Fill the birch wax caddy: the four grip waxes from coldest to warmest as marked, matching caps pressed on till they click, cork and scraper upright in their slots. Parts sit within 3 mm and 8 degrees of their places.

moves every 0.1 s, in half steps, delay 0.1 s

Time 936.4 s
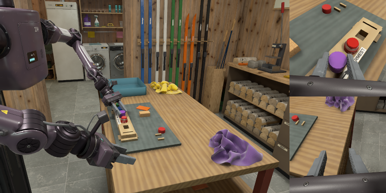C521 R489592378568557545555500416045e390508313 L472617502561562450436500423035e388522573

hold
L499498501
L499496501
L494488505
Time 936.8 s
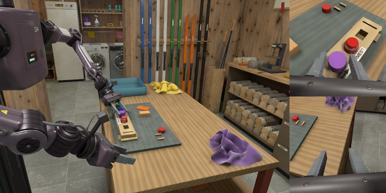C521 R489592378568557545555500416045e390508313 L472617502560562450436500423046e388522573

L493476507
L507458499499504499500
L529452490499510499505
L559468473497516497500
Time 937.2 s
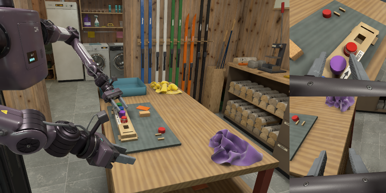C521 R489592378569557545555500416045e390508313 L474609502559561447433500426046e386519574

L584488459494518497503
L594498452496518498500
L594498452497518497500
L590496453496518496500e590524459
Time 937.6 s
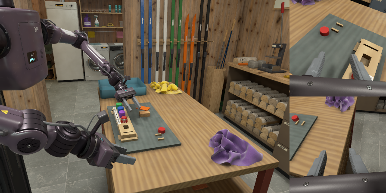C521 R489592378568557545555500416045e390508313 L495608492552558437423499436049e404526569

L590494453496518496503
L590496453497518497500
L587502456497518497500
L574524462497514497500
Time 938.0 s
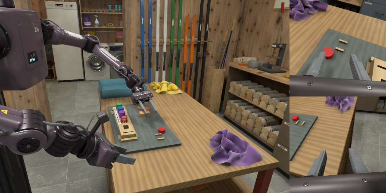C521 R489592378568557545555500416045e390507313 L513608483545555429416499446049e418529560

L554544473497510497500
L526542487
L506530497
L497514503
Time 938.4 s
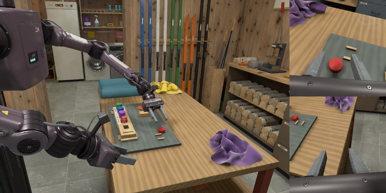C521 R489593377568557545555501416045e390507313 L524616477540553426412499452052e430536546

hold
L497500503
L499500501
L499502501
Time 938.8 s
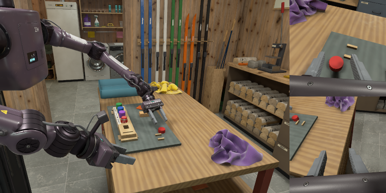C521 R489592378568557545555501416045e390507313 L523618477541553426412500452052e431537545

L500508497
L500518494
L503532492
L505540487
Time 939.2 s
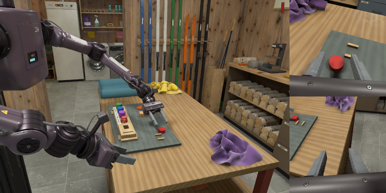C521 R489592378569557545555501416045e390507313 L524621477541553426412500452052e431539543

L503534489
L502524493
L499512499
hold
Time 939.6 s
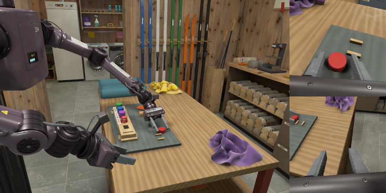C521 R489592378568557545555501416045e390507313 L525628474541553426412500452052e433544536

hold
L499498501501500499460
L499498501500500500460
L497498500500500500460
hold
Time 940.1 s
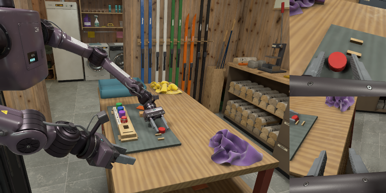C521 R489592378568557545555501416045e390507313 L525628474541553426412500452047e433544536

L497496503500500500460
hold
L497496500
L497486500
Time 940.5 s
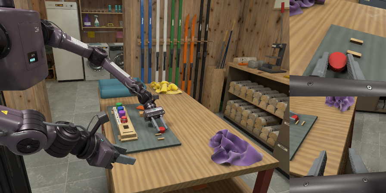C521 R489592378568557545555501416045e390507313 L525628474541554426412500452036e433544537

L494472503
L473460509500498500500
L447454516500494500500
L424458523499490499500
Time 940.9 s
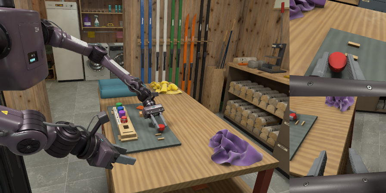C521 R489593377568557545555501416045e390507313 L523623475541554427413500451036e431540542

L407470525499488499500
L401476525499488501500
L401476525499488501500
L401478525500490500500
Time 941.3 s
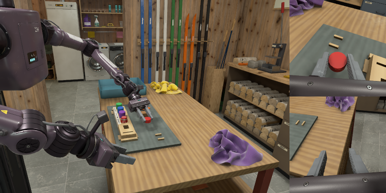C521 R489592378568557545555501416045e390507313 L502615481549554431419500442036e411532563

L403478524500490500500
L410478523497488500500
L421484520497490500500
L448498515500494500500
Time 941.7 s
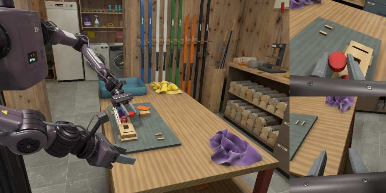C521 R489592378568557545555501416045e390507313 L483611486554554435424500436036e398528570

L474510507
L490510501
L497504500
hold
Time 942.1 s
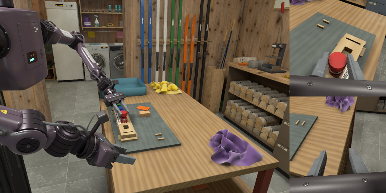C521 R489592378569557545555500416045e390508313 L476611488556554437425500434036e393526572

hold
L497506500
L499516501499498499500
L499522501
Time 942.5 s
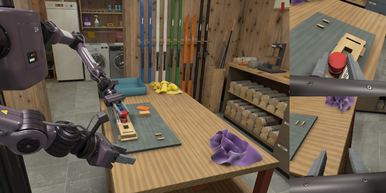C521 R489592378569557545555500416045e390508313 L476613488556553437425500433036e394527571

L499526501e516510494
L499526501
L496528501
L496518501
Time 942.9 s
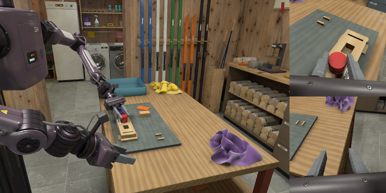C521 R489592378569557545555500416045e390508313 L476617488557552437426500433036e396529570

hold
L496508501
L496498501
L496490501
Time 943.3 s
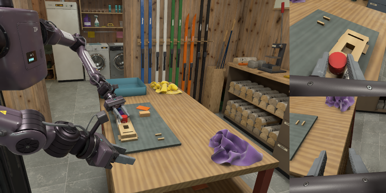C521 R489593378568557545555501416045e390508313 L476617488557552437426500433036e396529570

L496482501
L496482501
hold
hold
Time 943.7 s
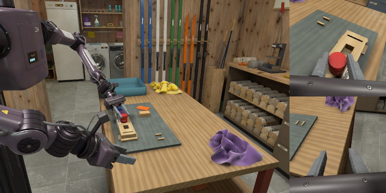C521 R489592378568557545555501416045e390507313 L476615488557553437426500433036e395527571

hold
L497504500
L497508500
L497508500
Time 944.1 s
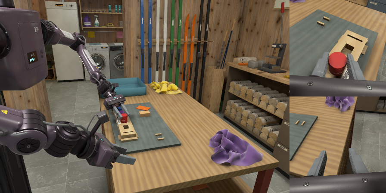C521 R489592378568557545555501416045e390507313 L476616488557553437426500433036e395528571

L497508500500502500514
L497506500500502500510
L497500500500500500500
hold
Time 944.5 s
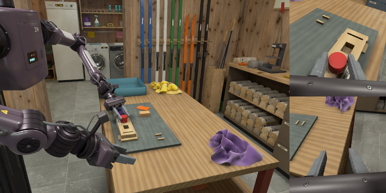C521 R489592378568557545555501416045e390507313 L476617488556553437425500434047e396529570

L499496501
L496488504
L492474510
L489452521501494501500
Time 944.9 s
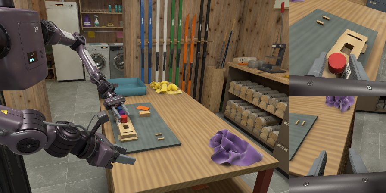C521 R489592378568557545555501416045e390508313 L475614489557553437426500433046e394527571

L490436531503488506500
L505454536502480511500
L518482535504474516503
L527496532505470517500
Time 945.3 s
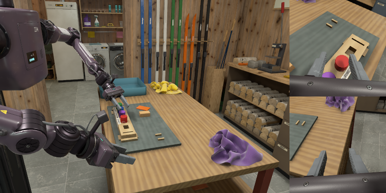C521 R489592378569557545555500416045e390507313 L475605495560558445434497425046e387520574

L530500533506468519504
L530502533506468519500
L527502532506468516500
L524502532505468514500
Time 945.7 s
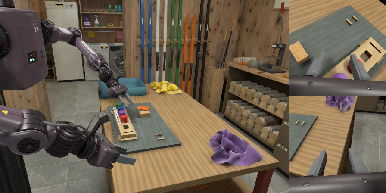C521 R489592378568557545555501416045e390508313 L482606502562569463455492411050e389520574

L525500534505466514500
L528502534505466512500
L530500533505466509500
L525502534508466509500e539506489
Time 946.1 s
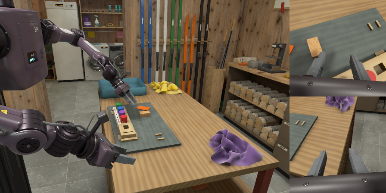C521 R489592378568557545555500416045e390507313 L489606510562576482480493402050e394521572

L524500532507464507500e543506485
L525500534507464507500e545508484
L524504532505466509500e548512478
L520524528504470507500e545518478
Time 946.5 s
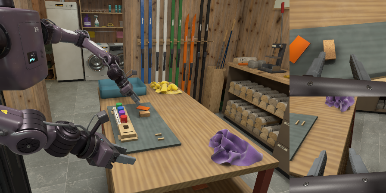C521 R489592378568557545555500416045e390507313 L495607517560580502508497400050e403523570

L515546522504476504500
L506546513503486503500
L501532504
L497516503
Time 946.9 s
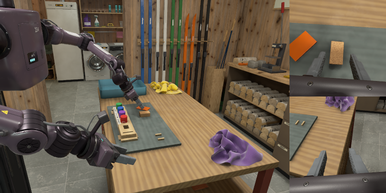C521 R489592378568557545555501416045e390507313 L498616521556582513523500403050e411528565

hold
hold
hold
L500510500
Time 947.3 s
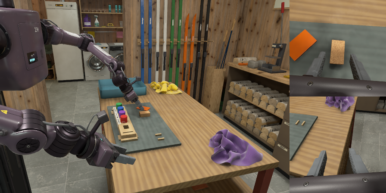C521 R489592378568557545555500416045e390507313 L498617521556582513522500403050e410528565

L503522500
L506536503
L507544505
L506540503
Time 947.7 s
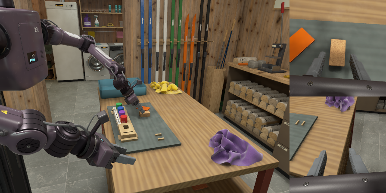C521 R489592378568557545555501416045e390507313 L499623521556582513522500403050e412530564

L504528502501500499460
L500514500501500499460
L497502500500500500460
hold
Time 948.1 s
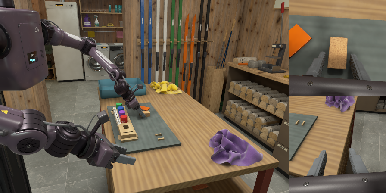C521 R489592378568557545555501416045e390507313 L501629521556582513522500403050e414533562

hold
L499498501500500500465
L499496501
L499484501
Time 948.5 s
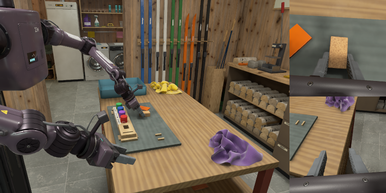C521 R489592378568557545555501416045e390507313 L500629522556582513522501403034e414533562

L499468501
L497444500
L499420499499498499500
L496404496496492498500e495466513
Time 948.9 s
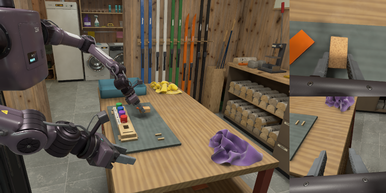C521 R489592378568557545555501416045e390507313 L501616521556582513523500403034e411529564

L492402491489484497500
L490430480479468492500
L486464470471452489500
L485486465464446487500
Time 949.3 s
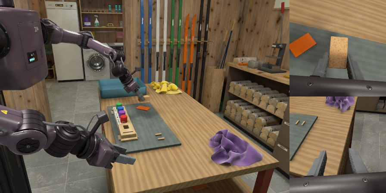C521 R489592378568557545555500416045e390507313 L499602518557581514540487409034e410525566

L483496467462446485500
L482500465462446485500
L482498465462446485500
L482498465464446484500
